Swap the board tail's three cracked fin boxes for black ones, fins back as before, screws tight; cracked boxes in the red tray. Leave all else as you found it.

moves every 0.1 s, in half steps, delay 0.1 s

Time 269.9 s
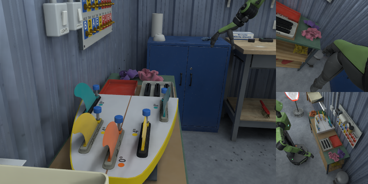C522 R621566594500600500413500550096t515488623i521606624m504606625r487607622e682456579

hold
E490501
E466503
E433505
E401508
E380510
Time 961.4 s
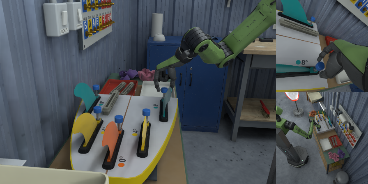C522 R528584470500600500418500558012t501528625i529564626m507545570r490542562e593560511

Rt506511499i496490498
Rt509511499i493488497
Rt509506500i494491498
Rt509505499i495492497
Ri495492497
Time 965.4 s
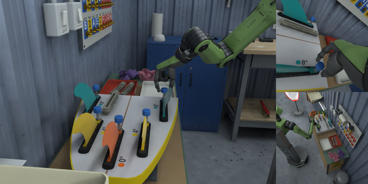C522 R528584470500600500418500558006t499531624i531561625m507545570r490542562e593560511

Rt509511499i494489497
Rt509506500i495492498
Rt509505499i495492497
Rt510505499i494492497
Rt511506499i494492497
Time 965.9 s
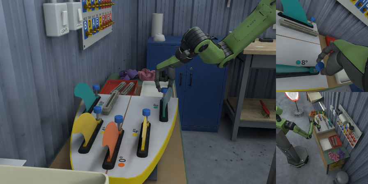C522 R528584470500600500418500558003t503534624i527560626m507545570r490542562e593560511

Rt511507498i494492497
Rt511508497i494491496
Rt511509497i494490496
Rt510510497
Rt508511497i498489497
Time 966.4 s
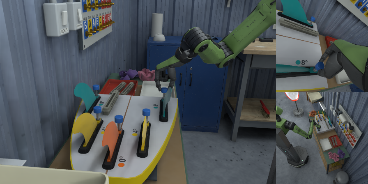C522 R528584470500600500418500558010t511529624i518563626m507545570r490542562e593560511

Rt503499500i498502500
Rt502496500i499505500
Rt500496500
Rt496497500i505502500
Rt489501500i511498500
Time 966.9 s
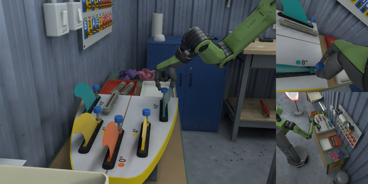C522 R528584470500600500418500558017t514525625i517568626m507545570r490542562e593560511

Rt486506500i514495500
Rt488508500i511493500
Rt496508499i504492499
Rt504510499i497490498
Rt509511499i493489497
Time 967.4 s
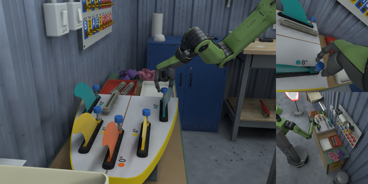C522 R528584470500600500418500558002t501535624i530558625m507545570r490542562e593560511

Rt510506500
hold
Rt510506499i495492497
Ri494492497
Rt511506498i493492497
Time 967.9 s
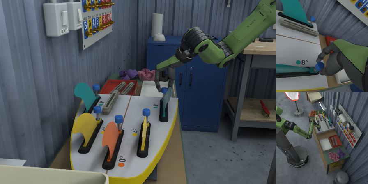C522 R528584470500600500418500558004t504533625i527560626m507545570r490542562e593560511

Rt511507497i493492496
Rt512508497i494491496
Ri495490496
Rt509511497
Rt503500500i497501500
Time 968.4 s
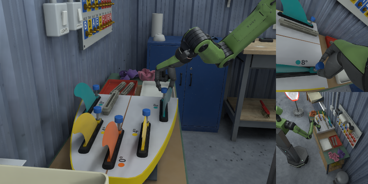C522 R528584470500600500418500558011t513529625i517564625m507545570r490542562e593560511

Rt501497499i498503500
Rt500496499i499505500
Rt498497500i503503500
Rt492500500i509500500
Rt486504500i513496500
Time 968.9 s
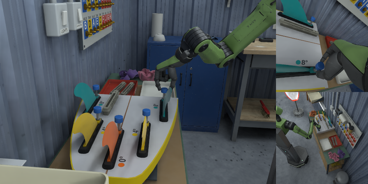C522 R528584470500600500418500558017t513524624i517568626m507545570r490542562e593560511

Rt486507500i513493500
Rt493508500i507493500
Rt501509500i499491499
Rt508511499i494489497
Rt509511499i494489497
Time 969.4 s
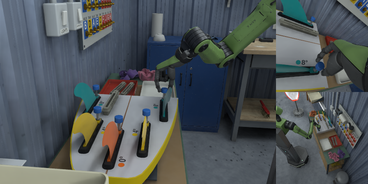C522 R528584470500600500418500558001t501535624i529559626m507545570r490542562e593560511

Rt509506499i495492497
Ri495492497
Rt510505499i494492497
Rt511506498i494492496
Rt511507498i493492496
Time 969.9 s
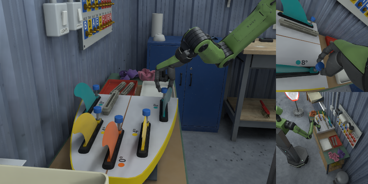C522 R528584470500600500418500558005t505532624i525561626m507545570r490542562e593560511

Rt512508497i494491496
Rt511509497i495490497
Rt510511497i496489497
hold
Rt502498500i497502500
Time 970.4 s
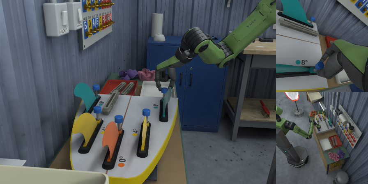C522 R528584470500600500418500558011t514529624i516564626m507545570r490542562e593560511

Rt500495500i499505500
Rt499496500i501504500
Rt494498500i506502500
Rt488502500i511498500
Rt486506500i514494500
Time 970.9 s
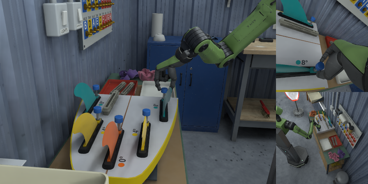C522 R528584470500600500418500558017t511524625i519568626m507545570r490542562e593560511

Rt490508499i510492499
Rt498509500i503492499
Rt505511499i496490498
Rt509511499i493489497
Rt509506500i494492498
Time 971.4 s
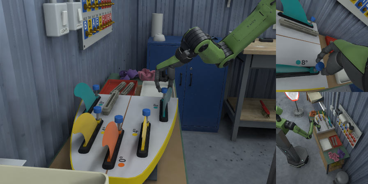C522 R528584470500600500418500558001t501535624i529558625m507545570r490542562e593560511

Rt509505499
Rt510505499i495492497
Rt510506498i494492496
Rt511507498i494492496
Rt511508497i494492496
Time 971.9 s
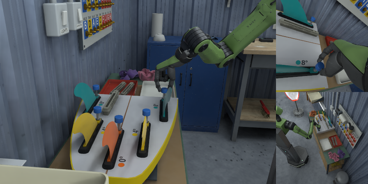C522 R528584470500600500418500558006t505532624i524561626m507545570r490542562e593560511

Rt511509497i495491497
Rt510510497i495490497
Rt508511497
Rt503499500i497501500
Rt501496500i499504500
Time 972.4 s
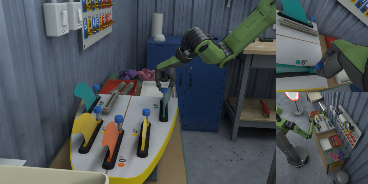C522 R528584470500600500418500558011t514528625i515564626m507545570r490542562e593560511

Rt501496500i500504500
Rt497497500i504503500
Rt490501500i509500500
Rt485505500i513495500
Rt487507500i512493500
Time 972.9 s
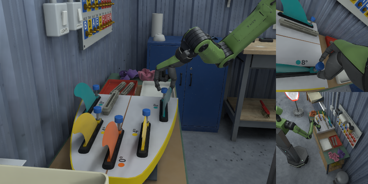C522 R528584470500600500418500558016t508525625i522567626m507545570r490542562e593560511

Rt495508499i506492499
Rt503510499i498491498
Rt508511499i494489497
Rt510507500i494491498
hold
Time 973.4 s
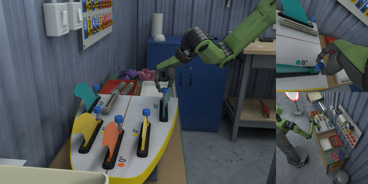C522 R528584470500600500418500558001t502536624i529558625m507545570r490542562e593560511

Rt509505499i495492497
Rt509505499i494492497
Rt510506498i494492496
Rt511507497i494492496
Rt511508497i494491496
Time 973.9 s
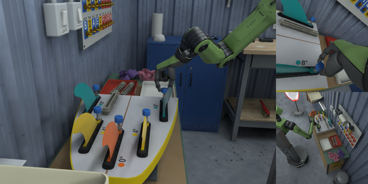C522 R528584470500600500418500558007t507531624i523562626m507545570r490542562e593560511

Rt511509497i495490497
Ri496489497
Rt504500500i497500500
Rt502497500i498503500
Rt501496500i500505500
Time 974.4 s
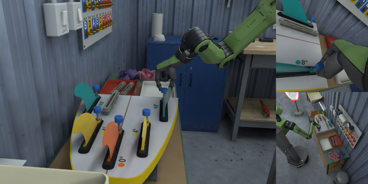C522 R528584470500600500418500558013t514527625i515565626m507545570r490542562e593560511

Rt499497500i502503500
Rt492499500i507501500
Rt487503500i512496500
Rt486507500i513493500
Rt491508499i508493499
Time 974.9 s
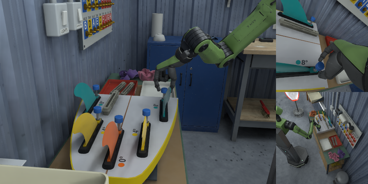C522 R528584470500600500418500558012t502527625i528564626m507545570r490542562e593560511

Rt500509499i501492498
Rt507511499i495490498
Rt509511499i494489497
Rt509506500i495491498
Ri495492497
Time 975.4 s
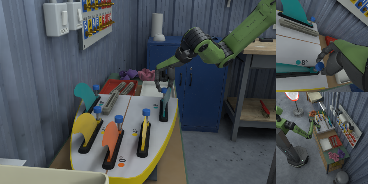C522 R528584470500600500418500558001t502535624i529559626m507545570r490542562e593560511

Rt510505499i494492497
Rt511506498i494492496
Rt511506498i493492497
Rt512508497i494491496
Rt511509497i494490496
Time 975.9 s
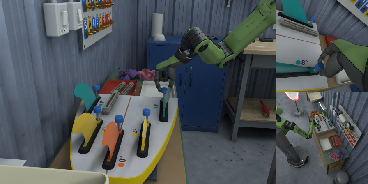C522 R528584470500600500418500558008t507531624i522562626m507545570r490542562e593560511

Rt510511497
Ri498489497
Rt502499500i498501500
Rt501496500i499504500
Rt500495500i500504500
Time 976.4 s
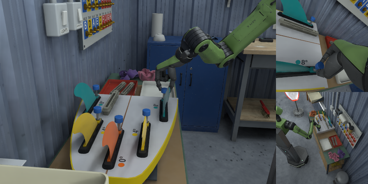C522 R528584470500600500418500558012t514527625i515565626m507545570r490542562e593560511

Rt496497500i505503500
Rt489501500i510499500
Rt486506500i514495500
Rt488508500i511493500
Rt496509499i504492499
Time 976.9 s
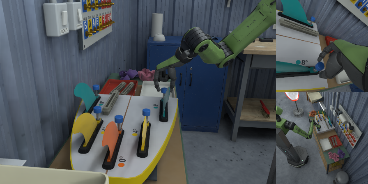C522 R528584470500600500418500558010t500529625i530564626m507545570r490542562e593560511

Rt504510499i497490498
Rt509511498i493488497
Rt509506500i494491498
Rt509505500
Rt510506499i495492497
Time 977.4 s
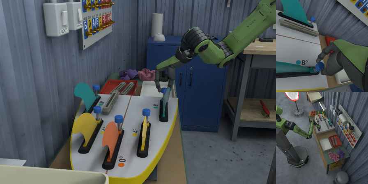C522 R528584470500600500418500558002t503534624i528559626m507545570r490542562e593559511

Rt510506498i494492496
Rt511506498i494492496
Rt511508497i494492496
Rt511509497i494491496
Rt511510497i495490497
